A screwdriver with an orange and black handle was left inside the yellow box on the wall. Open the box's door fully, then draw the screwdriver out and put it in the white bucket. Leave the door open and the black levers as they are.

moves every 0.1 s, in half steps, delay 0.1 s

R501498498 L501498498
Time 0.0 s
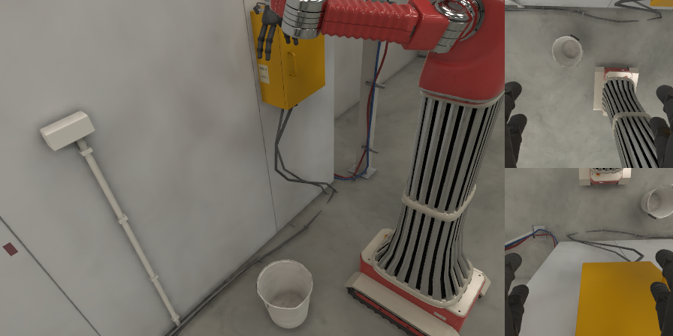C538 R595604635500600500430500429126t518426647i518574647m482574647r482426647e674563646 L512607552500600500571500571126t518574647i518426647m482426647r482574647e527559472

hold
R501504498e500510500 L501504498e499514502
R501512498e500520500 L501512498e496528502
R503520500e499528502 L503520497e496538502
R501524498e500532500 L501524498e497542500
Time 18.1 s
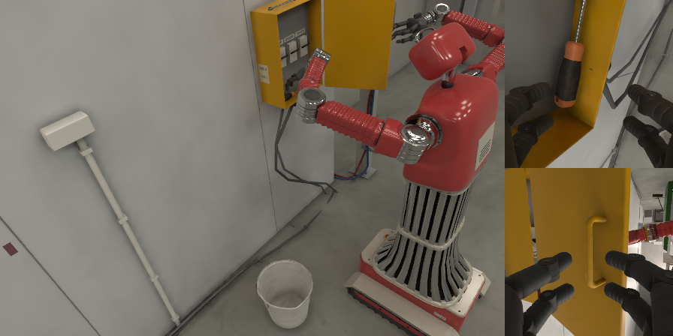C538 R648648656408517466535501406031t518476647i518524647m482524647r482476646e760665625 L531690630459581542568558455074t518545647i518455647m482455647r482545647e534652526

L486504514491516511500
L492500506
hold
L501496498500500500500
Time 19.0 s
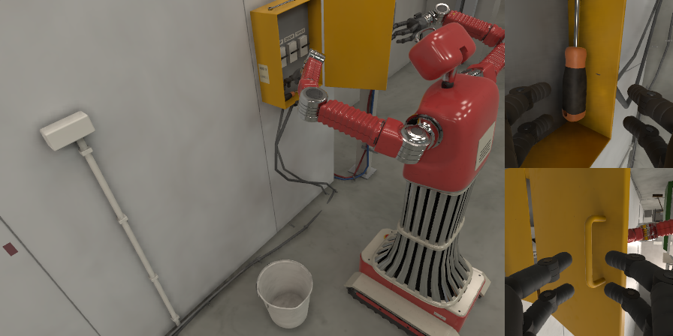C538 R648648656408517466535501406031t518476647i518524647m482524647r482476646e760665625 L526694636460583540559556442074t518545647i518455647m482455647r482545647e536653530

L493532512495500496500
R503496497 L499516502
L503508497500500500500
L506500492497500497500
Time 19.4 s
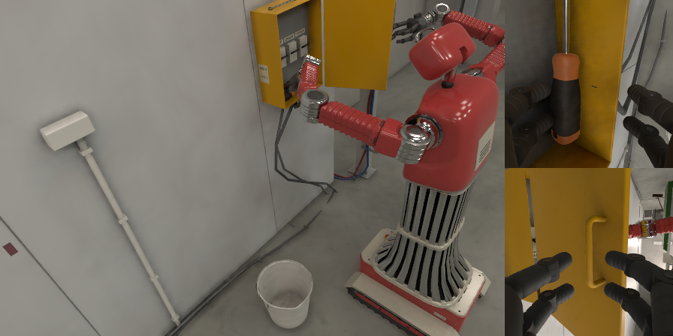C538 R648648656408517466535501406031t518476647i518524647m482524647r482476646e760665625 L524701638462585538560553440074t518545647i518455647m482454647r482545647e538657534

L512494489495500493500
L518490484494500492500
L519490480492500494500m500503500
L519492480492500494500
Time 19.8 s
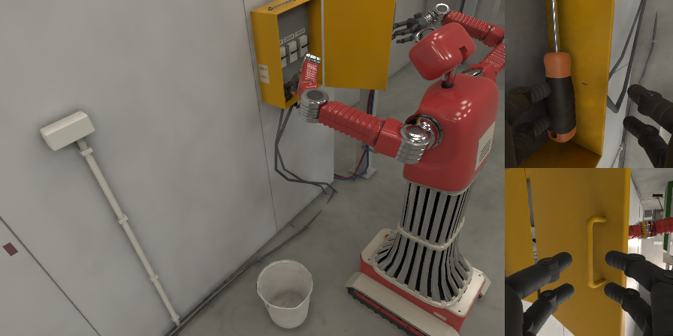C538 R648648656408517466535501406031t518476647i518524647m482524647r482476646e760665625 L527700635466587534562549438075t518545647i518455647m482452647r482545647e538657534

L519492480494500492500m500504500
L518492481494500492500
L516490484494500492500m500506500
L511486491m500507500
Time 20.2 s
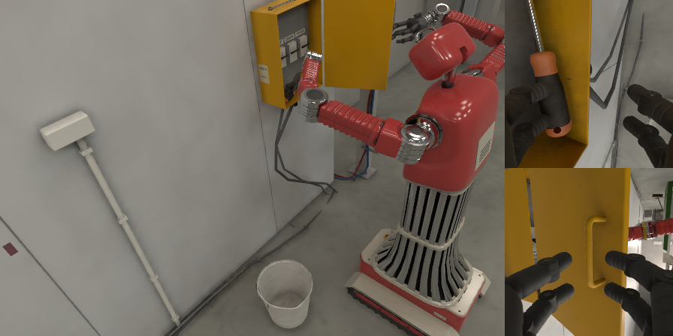C538 R648648656408517466535501406031t518476647i518524647m482524647r482476646e760665625 L530699632470590531564543436075t518545647i518455647m482451646r482545647e538655533

L504482495m500506500
L496476502m500504500
L491474508502500501500m500500501
L483478517503500505500m500498500
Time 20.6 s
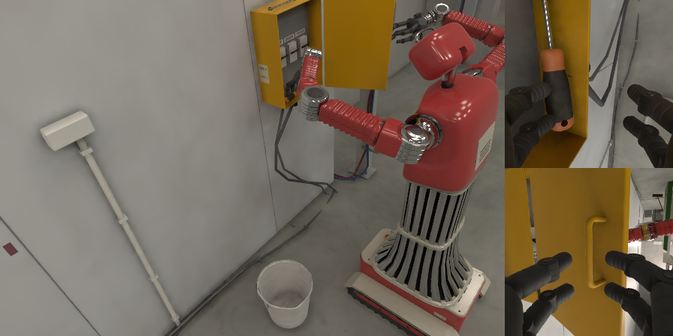C538 R648648656408517466535501406031t518476647i518524647m482524647r482476646e760665625 L531696631471591529564541435075t518545647i518455647m482457646r482545647e538654533

L479484522m500497500
L484490516
L493494505502500501500
hold
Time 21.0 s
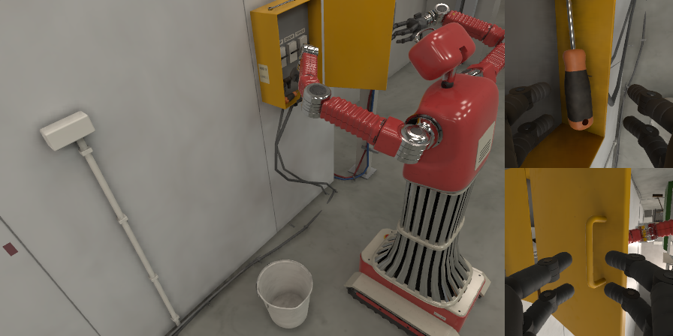C538 R648648656408517466535501406031t518476647i518524647m482524647r482476646e760665625 L527693635469590531563543436075t518545647i518455647m482455647r482545647e541653536

L501498498
hold
hold
hold
